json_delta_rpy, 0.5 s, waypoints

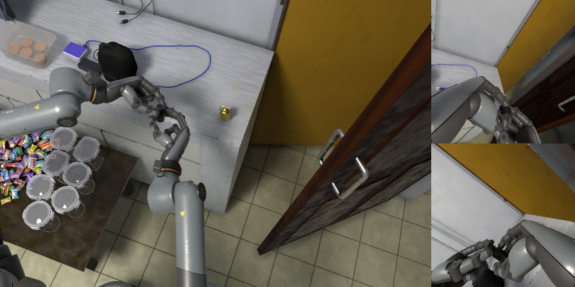R 511 399 1021, -17 99 -2, 98 16 -11, 27, tips 17 25 123, 25 69 124, 6 68 124, -13 40 67. L 508 411 1053, 51 -76 -41, -74 -63 25, 2, tips 17 -34 123, 25 -60 124, 6 -45 63, -14 -43 56. Camera 393 -96 1904, 22 37 -90, 90 -43 4

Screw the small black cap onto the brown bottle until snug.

{"right": {"position": {"x": 0.1, "y": 0.2, "z": 0.1}, "grip": 0.20, "thumb": {"thumb_x": 0.1, "thumb_y": 7.2, "thumb_z": 0.1}, "index": {"index_x": -0.3, "index_y": -1.8, "index_z": 0.1}, "middle": {"middle_x": 0.0, "middle_y": 1.0, "middle_z": 0.0}, "ring": {"ring_x": 0.0, "ring_y": 0.0, "ring_z": 0.1}}, "left": {"position": {"x": -0.2, "y": 0.1, "z": -0.1}, "grip": 0.00, "thumb": {"thumb_x": 4.2, "thumb_y": -17.5, "thumb_z": -5.8}, "index": {"index_x": -2.0, "index_y": 17.0, "index_z": -7.0}, "middle": {"middle_x": 0.0, "middle_y": 0.0, "middle_z": -0.1}, "ring": {"ring_x": 0.1, "ring_y": 0.0, "ring_z": -0.1}}}
